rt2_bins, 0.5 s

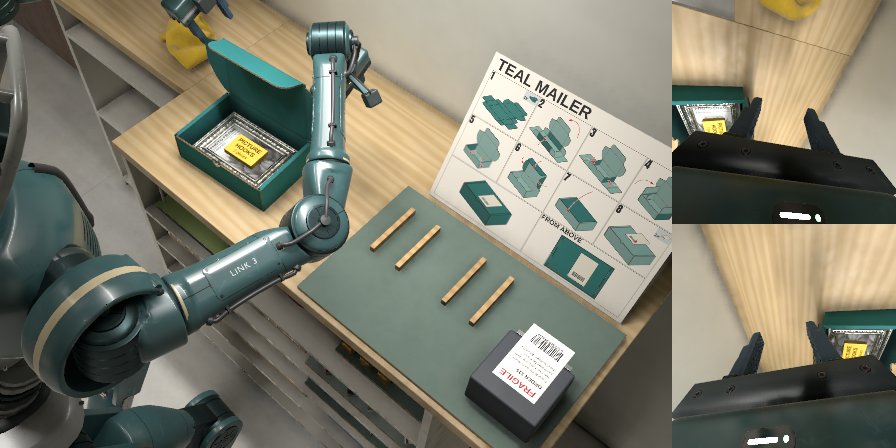R 649 -94 183, 33 12 -93, -94 -8 -34, 60. L 631 243 184, 34 -8 -94, 94 0 34, 60. Base. Camera -59 -721 1124, 42 40 -81, 67 -74 -1

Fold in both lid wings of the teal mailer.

0 90 146 127 125 127 136 115 92 105 127 130 127 120 109 128 128 128
